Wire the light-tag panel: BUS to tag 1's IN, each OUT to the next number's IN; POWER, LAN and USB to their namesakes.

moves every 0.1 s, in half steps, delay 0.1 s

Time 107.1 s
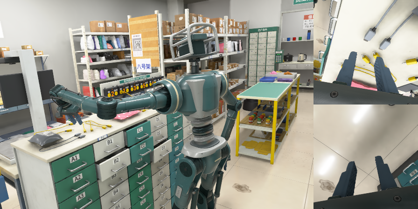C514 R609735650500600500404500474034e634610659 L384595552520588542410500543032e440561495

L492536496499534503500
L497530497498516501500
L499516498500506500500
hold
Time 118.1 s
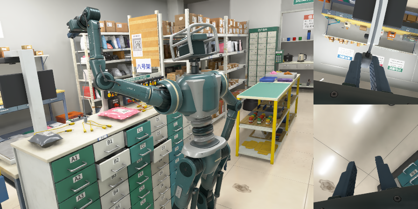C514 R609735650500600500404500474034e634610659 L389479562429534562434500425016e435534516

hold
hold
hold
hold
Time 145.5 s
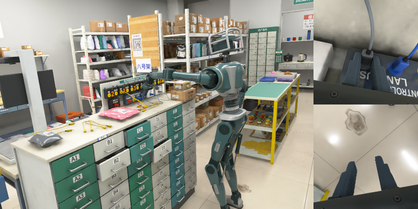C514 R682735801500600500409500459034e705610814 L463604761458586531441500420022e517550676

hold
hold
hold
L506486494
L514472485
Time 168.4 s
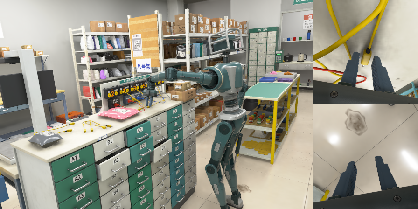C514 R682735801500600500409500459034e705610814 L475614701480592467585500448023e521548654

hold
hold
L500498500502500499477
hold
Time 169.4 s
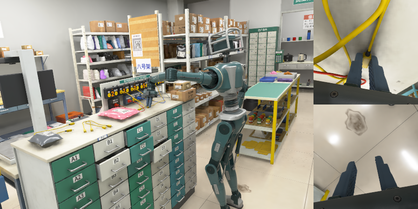C514 R682735801500600500409500459034e705610814 L475615701481593468585500448013e521549654

L499446503500514500500e508480491
L497434503500530500500e513476481
L496422506500548500500e515480474
L495418510500564500500e517484467
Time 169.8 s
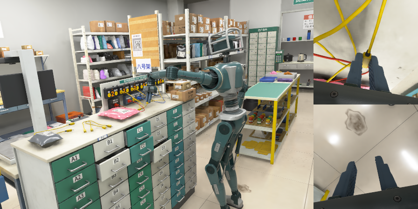C514 R682735801500600500409500459034e705610814 L474603701477593470578500438013e523545652

L493424519500570500500e515486474
L495434531500570500500e510486486
L495452550500570500500
L495466564500570500500
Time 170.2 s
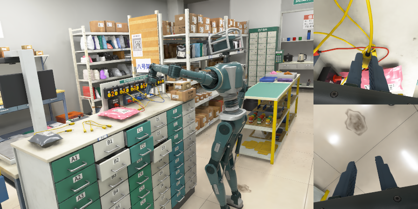C514 R682735801500600500409500459034e705610814 L473587705465592486538500408013e526542646

L497482575499570498500
L496492579502570499500
L495496583502570499500e490494533
L491498585500568500500e488492542
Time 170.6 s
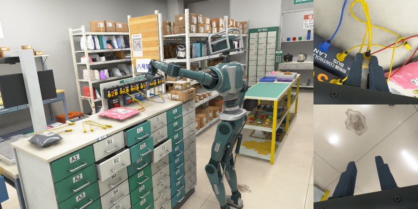C514 R682735801500600500409500459034e705610814 L472582721463593506485500401013e525540651

L480502582500560500500e487496550
L469504573502548499500e486502555
L466504551503528501500e490500547
L472504530501510502500e493502536
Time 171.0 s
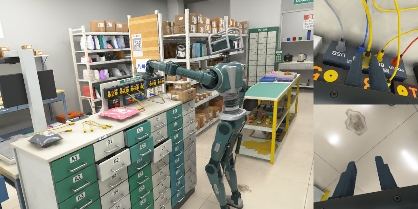C514 R682735801500600500409500459034e705610814 L468582739469593522444500417013e522539662

L485502513
hold
hold
hold
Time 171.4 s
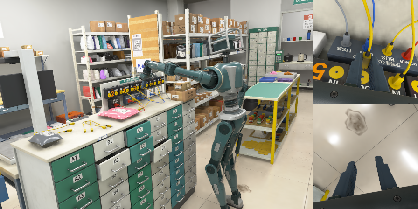C514 R682735801500600500409500459034e705610814 L464582743469592523440500420013e521540667

hold
L492500502
L485500505
L481500506
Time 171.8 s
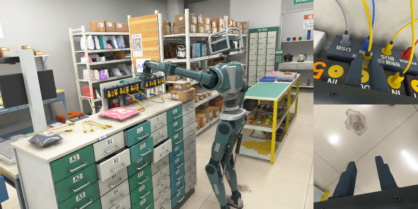C514 R682735801500600500409500459034e705610814 L463582743469592523440500420013e521540667

L479500507
L482500510
L486500509
L488498508
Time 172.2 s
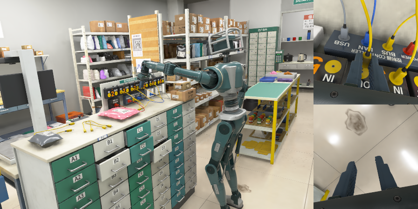C514 R682735801500600500409500459034e705610814 L459582745470592523440500420013e520540672

L487498511
L485500511
L481502514
L476502516504498505500
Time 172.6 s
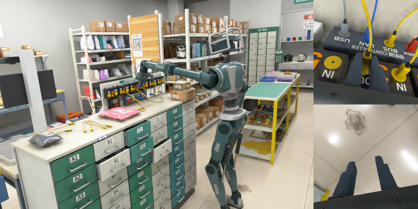C514 R682735801500600500409500459034e705610814 L457582747470593523440500420013e520541676

L473502519504498507500
L469502521507500508500
L471502520507500508500
L469502521
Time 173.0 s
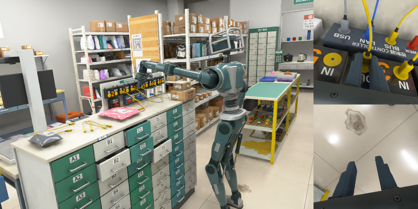C514 R682735801500600501409500459034e705610814 L455582748470592523440500420013e519542679

L473502519
L484502509504500505500
L494500502501500504500
L496500501
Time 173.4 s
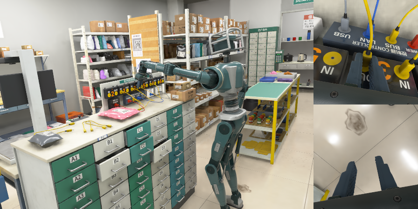C514 R682735801500600500409500459034e705610814 L455582749469592523440500420013e519542680

hold
L495500504503500501500
hold
hold
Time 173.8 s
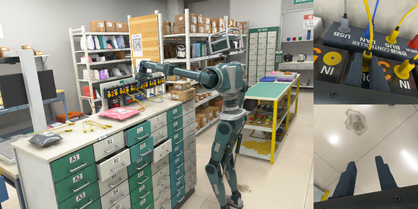C514 R682735801500600500409500459034e705610814 L455582749469592523440500420013e519542679

L498500501
L502500499
L498500501500500500500
L495500504500500500513
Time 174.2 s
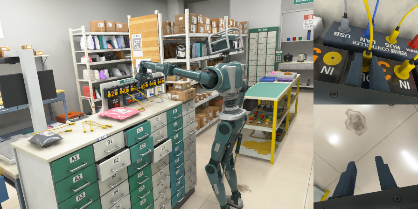C514 R682735801500600500409500459034e705610814 L455582749469592524440501420013e519542678

L497500503e501492508
L498500501500500500500
hold
hold
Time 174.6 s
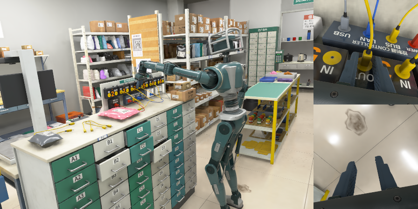C514 R682735801500600500409500459034e705610814 L454582749469592523440500420026e520541679

hold
hold
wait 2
L506486494
L514470485
